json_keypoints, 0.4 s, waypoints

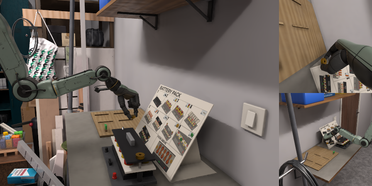R 519 -429 107, -9 -41 -91, 97 -24 1, 11, tips 19 36 148, 20 79 150, 8 54 76, -13 52 68. Base. Camera -422 -1006 453, 85 49 -20, 50 -87 2
{"arm": {"points": [529.8, -379.4, 216.1, 503.5, -425.3, 107.3, 534.0, -432.6, 107.5], "thumb": [19.3, 35.9, 148.4], "index": [20.3, 78.8, 149.9], "middle": [8.4, 53.9, 75.6], "ring": [-13.4, 52.1, 67.6]}, "base": [0.0, 0.0, 0.000]}

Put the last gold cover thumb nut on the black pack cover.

{"arm": {"points": [436.3, -392.3, 246.2, 415.4, -438.9, 137.2, 434.9, -443.2, 137.1], "thumb": [20.2, 42.1, 147.1], "index": [21.4, 72.6, 148.5], "middle": [8.4, 54.0, 75.6], "ring": [-13.4, 50.6, 67.9]}}
